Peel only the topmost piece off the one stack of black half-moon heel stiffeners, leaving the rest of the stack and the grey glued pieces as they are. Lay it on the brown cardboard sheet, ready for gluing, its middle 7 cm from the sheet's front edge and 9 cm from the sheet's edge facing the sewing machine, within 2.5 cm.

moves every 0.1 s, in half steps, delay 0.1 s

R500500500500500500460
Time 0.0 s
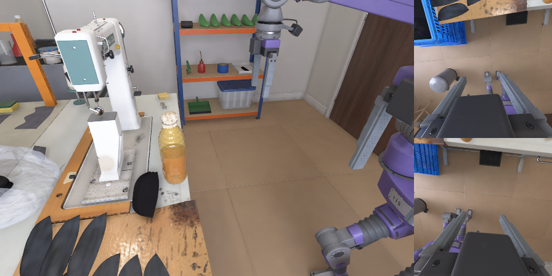C534 R539564404500600500483500599080e641513397 L557554299500600500483500599080e655513307

R494504493500500502500
R484508481499502506500 L500500498
R470516465500504510500 L501500496
R460522453500506512500 L501500496
R449528439499508516500 L501500494
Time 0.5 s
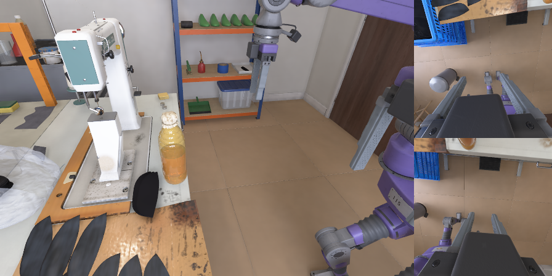C534 R533567398494600500486499599040e640513396 L557554298500600500483500599080e656513307

R438534427500510520500 L500500492
R432536420501510522500 L502500489
R432536418499510523500 L502500489
R432536420499510523500 L502500489
R432536420499510523500 L502500489
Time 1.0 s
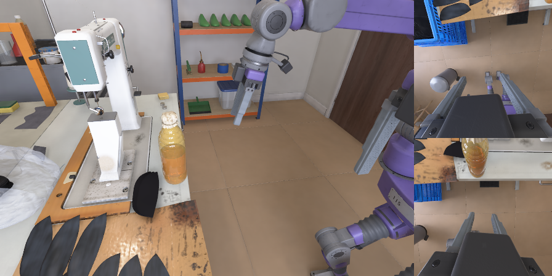C534 R516577377474597502496497600040e634516391 L557554296500600500483500599080e656513306

R432536420499510523500 L502500489
R432536420499510523500 L502500489
R433536422499510525500 L502500489
R433536422501510524500 L502500489
R432534420501510522500 L502500491
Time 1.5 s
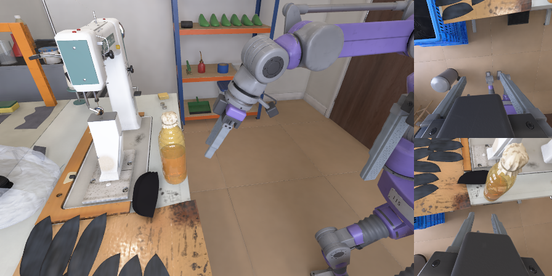C534 R497587355454589505506497600040e624524384 L558554293500600500483500599080e656513306

R432534420499510523500 L500500492
R430536429499510525500
R424540438499512527500 L502500498
R419546466499510523500 L502500498
R417552505499506516500
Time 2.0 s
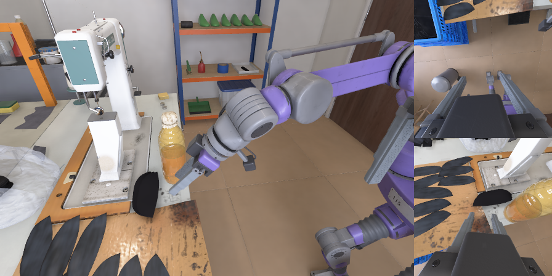C534 R477597338437577510517500599040e611540373 L558554291500600500483500599080e656513306

R425548534500504510500
R440540545500504508500
R457528538499502506500
R469520529501502504500
R479514519
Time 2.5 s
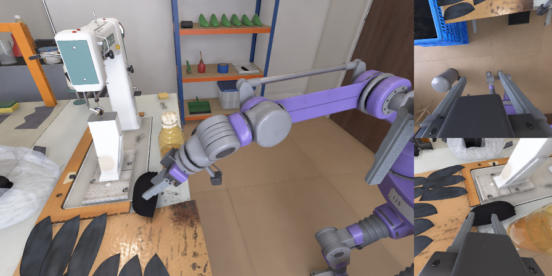C534 R462607347432573512520502598040e602554374 L558554291500600500483500599080e656513306

R488508511500500502500
R495504505
R498502502
hold
hold
R497504505
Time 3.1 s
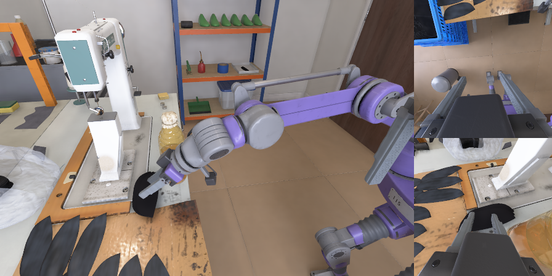C534 R460608348432572512520502598040e601556374 L558554291500600500483500599080e656513306

R495512507
R492518510
R491522508
R493520508
R496518503
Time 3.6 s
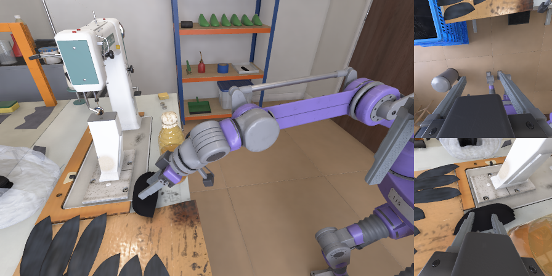C534 R459613350432572513520502598040e600558375 L558554291500600500483500599080e656513306

R498516500
R500512500
R500508500
R500506500
R500506500
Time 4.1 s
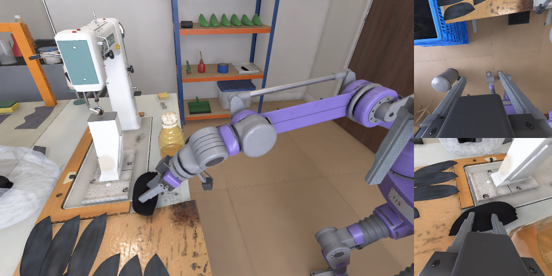C534 R458615351432572512520502598040e600559375 L558554291500600500483500599080e656513306

hold
hold
R500506500500500500492
hold
hold
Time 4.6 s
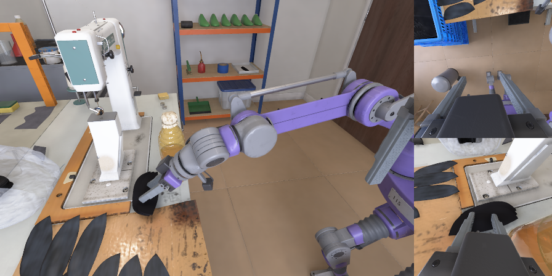C534 R459615351431571512520502598036e600558375 L558554291500600500483500599080e656513306

R498506500500500498492
hold
R498506500500502498492
hold
R498506500500500498492
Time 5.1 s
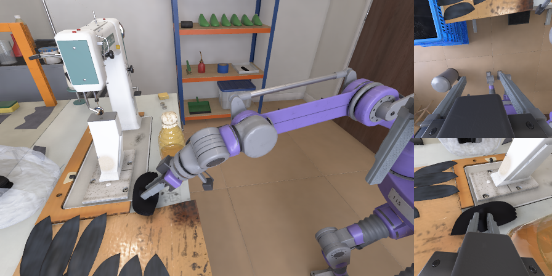C534 R459615351431572513520502598018e600559375 L558554291500600500483500599080e656513306

hold
R498506500500500500496
hold
R498506500500500498497
R498506500
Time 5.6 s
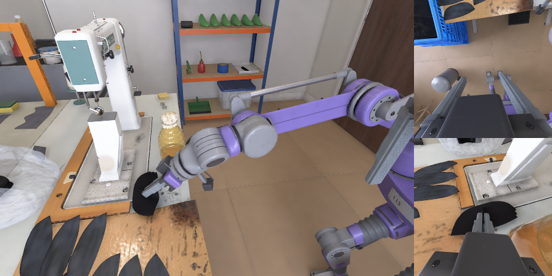C534 R459615351431571513520502598003e600559375 L558554291500600500483500599080e656513306

hold
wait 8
R500498500
R502490498
R503478495502500500500
R505464495 L500500500
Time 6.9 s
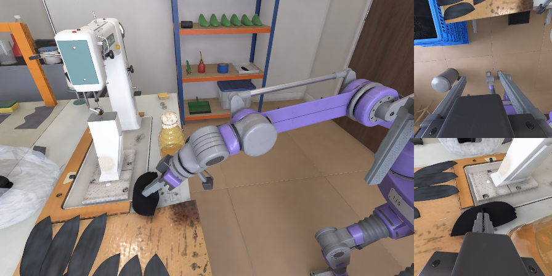C534 R459614350432572513520502598003e600558375 L558554291500600500483500599080e656513306

R511452492502500500500
R516444489502500500500
R521444483
R525448481
R523456481
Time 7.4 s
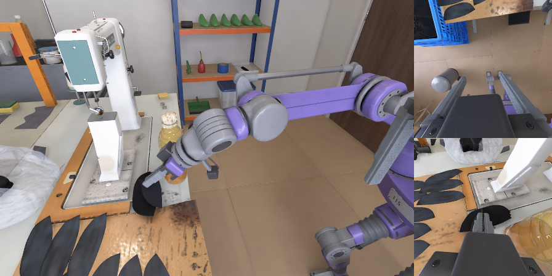C534 R463600347432572513520500598003e604551374 L558554291500600500483500599080e656513306

R519466484
R514476489
R509486494
R504494497
hold
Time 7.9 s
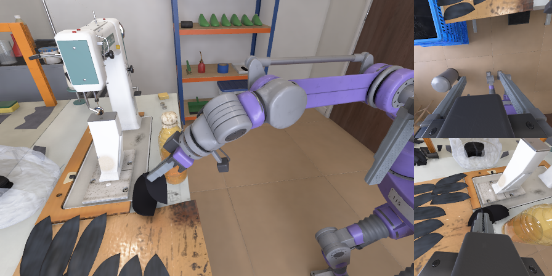C534 R467593344432572514520500598003e606548373 L558554291500600500483500599080e656513306

R500500500
hold
R502500498
R508502488
R516504476
R523506463
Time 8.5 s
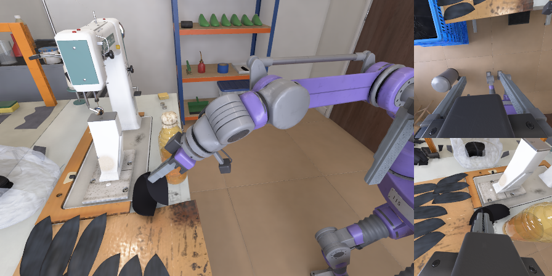C534 R469593341432572514520500598003e607546372 L558554291500600500483500599080e656513306

R531508451
R541512440
R545518433
R540538439
R533558450
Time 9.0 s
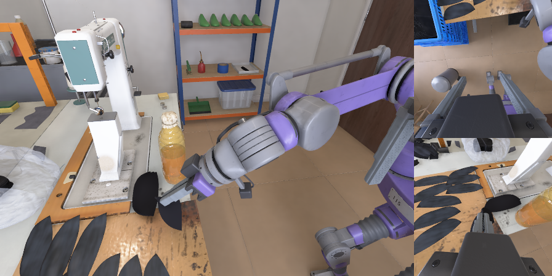C534 R479599326432572514520500598003e612542367 L558554291500600500483500599080e656513306

R519566472
R506562489
R500554500
R500544502
R500534500
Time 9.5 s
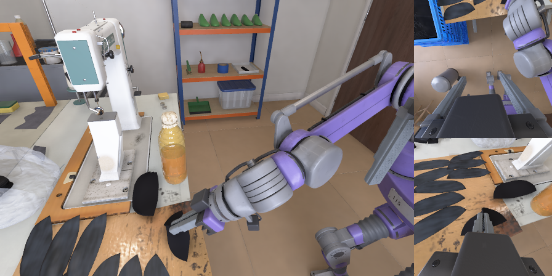C534 R481614322432572514520500598003e611545365 L558554291500600500483500599080e656513306

R500524500
R500516500
R500510500
hold
hold
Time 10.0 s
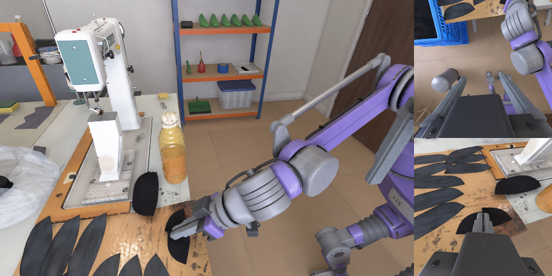C534 R481617322431571514520500598003e611546365 L558554292500600500483500599080e656513306

R500508500500500498536
hold
hold
hold
hold
hold
